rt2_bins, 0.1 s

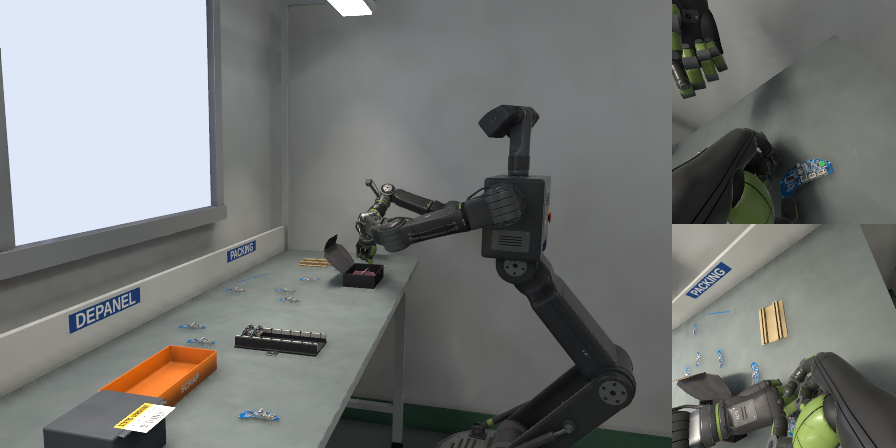R 592 -200 143, -42 86 -30, 73 12 -68, 13, tips 17 27 106, 18 66 108, 6 44 74, -10 40 66, -21 39 60. L 556 -122 -4, 1 0 -100, -41 91 0, 20, tips 16 -22 106, 17 -72 108, 6 -43 74, -10 -40 66, -21 -39 60. Base. Camera -176 1721 444, 43 -89 -14, -90 -43 1

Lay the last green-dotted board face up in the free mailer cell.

0 128 128 128 128 128 128 221 128 128 128 128 128 128 128 128 128 128 128 128 128 128 128 128 128 128 128 128 128 220 128 127 128 128 129 128 128 128 128 128 128 128 128 128 128 128 128 128
